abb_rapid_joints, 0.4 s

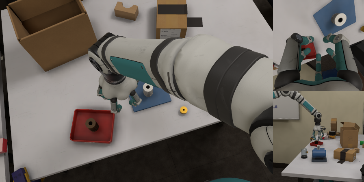R joints -23 62 70 0 48 -156, 668 256 108, 0 0 -100, -100 2 0, 53, tips 0 -35 147, 32 -10 147, 20 28 146, -20 28 146, -32 -11 147. Torso joints 746. Camera 386 280 791, 38 -10 -92, -39 -92 -6
MoveAbsJ [-22.7,62.3,69.6,0.3,48.1,-156.3], vmax, fine, tool0;
g_MoveTo 53.2;
Set_thumb [0.0,-34.7,146.9];
Set_index [32.4,-10.3,146.5];
Set_middle [20.1,28.1,146.4];
Set_ring [-20.4,27.9,146.2];
Set_little [-32.3,-10.8,146.6];
Set_torso [745.7];

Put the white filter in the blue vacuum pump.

MoveAbsJ [-15.7,60.4,73.6,-0.2,45.9,-155.9], vmax, fine, tool0;
g_MoveTo 53.4;
Set_thumb [0.0,-34.2,146.9];
Set_index [33.2,-10.4,146.5];
Set_middle [20.1,28.3,146.4];
Set_ring [-20.6,27.9,146.2];
Set_little [-31.9,-10.6,146.6];
